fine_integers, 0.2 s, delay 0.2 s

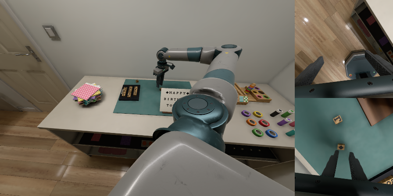R 395 -673 65, 1 0 -100, 18 98 0, 32. L 578 218 263, 0 0 -100, 0 -100 0, 128. Base. Head -55 46. Camera 99 -68 589, 40 -57 -72, -82 -57 0
39504,-67316,6467,2831,31233,-13,3204,57826,21823,26298,-31412,-21,26,12800,0,0,0,-9609,7987

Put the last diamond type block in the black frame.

38214,-68235,5949,2130,31292,-51,3204,57879,21823,26291,-31416,-22,15,12800,0,0,-4,-9606,7988
